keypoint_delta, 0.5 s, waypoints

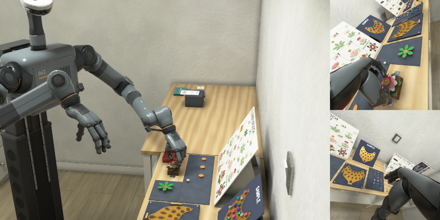R -251 611 1215, 0 100 0, 84 0 -55, 96, tips 17 -13 122, 29 106 123, 6 107 125, -18 107 121. L 28 924 1620, 0 100 1, -62 -1 78, 13, tips 17 -25 108, 26 -66 109, 6 -44 70, -13 -40 62. Base. Camera 967, -1 38 92, 100 2 0

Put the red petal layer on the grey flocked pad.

R500500501 L516479493502501495496501502t501498499i500504499m500500499r500499498 B500500500
